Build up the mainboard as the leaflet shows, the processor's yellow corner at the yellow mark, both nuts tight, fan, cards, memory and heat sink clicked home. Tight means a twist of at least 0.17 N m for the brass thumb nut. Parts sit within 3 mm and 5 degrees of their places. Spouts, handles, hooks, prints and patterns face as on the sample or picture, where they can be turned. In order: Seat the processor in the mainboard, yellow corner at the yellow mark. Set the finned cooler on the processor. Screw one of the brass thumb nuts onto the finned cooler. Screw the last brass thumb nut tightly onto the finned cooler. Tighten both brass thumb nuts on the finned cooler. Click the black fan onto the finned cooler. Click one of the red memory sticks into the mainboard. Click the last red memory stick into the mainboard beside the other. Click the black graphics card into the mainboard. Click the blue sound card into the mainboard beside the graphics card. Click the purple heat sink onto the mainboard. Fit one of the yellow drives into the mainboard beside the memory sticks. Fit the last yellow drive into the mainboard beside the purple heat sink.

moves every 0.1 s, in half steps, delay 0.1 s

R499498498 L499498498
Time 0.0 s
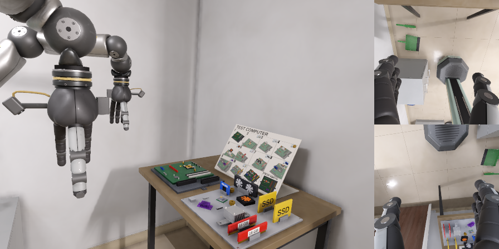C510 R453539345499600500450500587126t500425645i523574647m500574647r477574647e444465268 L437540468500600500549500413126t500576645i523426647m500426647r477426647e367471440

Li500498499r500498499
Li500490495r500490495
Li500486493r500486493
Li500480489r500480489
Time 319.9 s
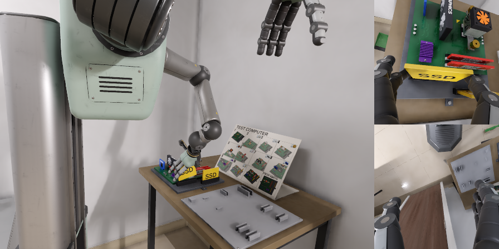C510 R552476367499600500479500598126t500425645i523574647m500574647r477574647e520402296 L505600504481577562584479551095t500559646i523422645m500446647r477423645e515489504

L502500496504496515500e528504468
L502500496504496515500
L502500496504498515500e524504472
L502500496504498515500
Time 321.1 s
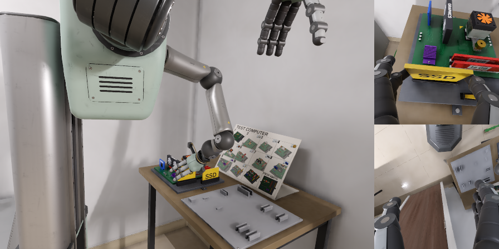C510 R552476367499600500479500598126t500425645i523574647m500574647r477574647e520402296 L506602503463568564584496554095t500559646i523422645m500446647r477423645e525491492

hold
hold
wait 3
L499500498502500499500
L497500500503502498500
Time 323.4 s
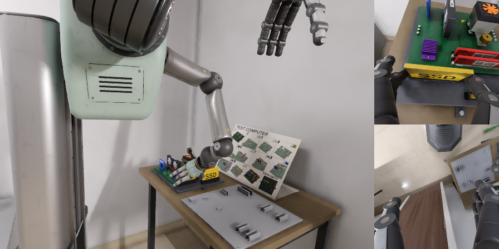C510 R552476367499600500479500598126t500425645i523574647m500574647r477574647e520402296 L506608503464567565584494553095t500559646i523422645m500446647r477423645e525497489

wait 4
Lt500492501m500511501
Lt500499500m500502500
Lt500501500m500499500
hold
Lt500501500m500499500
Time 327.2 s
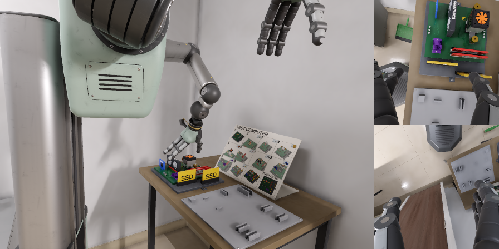C510 R552476367499600500479500598126t500425645i523574647m500574647r477574647e521402296 L503574493482591537583494555119t500569645i523399631m500432647r477398629e498463519

L499486493496500498500
hold
L499498498
hold
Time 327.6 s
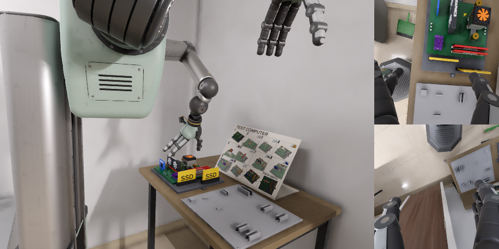C510 R552476368499600500479500598126t500425645i523574647m500574647r477574647e521402296 L503573493483592535583494555119t500569645i523399631m500432647r477398629e496462520

hold
hold
L497498500
L497498500
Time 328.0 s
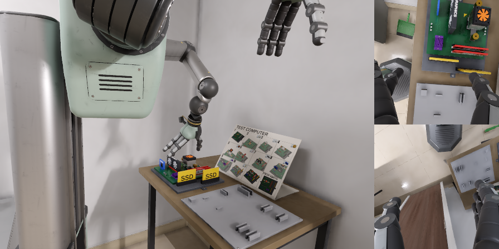C510 R552476367499600500479500598126t500425645i523574647m500574647r477574647e521401296 L503573493483592535583494555119t500569645i523399631m500432647r477398629e495462520

L497498500
hold
hold
hold
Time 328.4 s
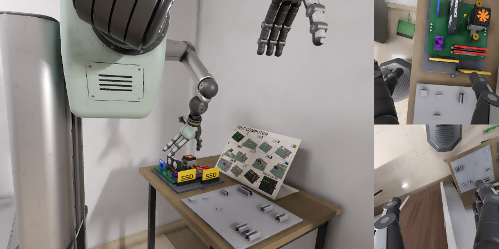C510 R552476367499600500479500598126t500425645i523574647m500574647r477574647e521401296 L503573493483592535583494555119t500569645i523399631m500432647r477398629e495462520

hold
hold
hold
hold
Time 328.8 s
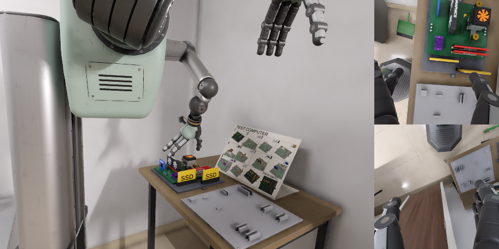C510 R552476367499600500479500598126t500425645i523574647m500574647r477574647e521401296 L503573493483592535583494555119t500569645i523399631m500432647r477398629e495462520

done
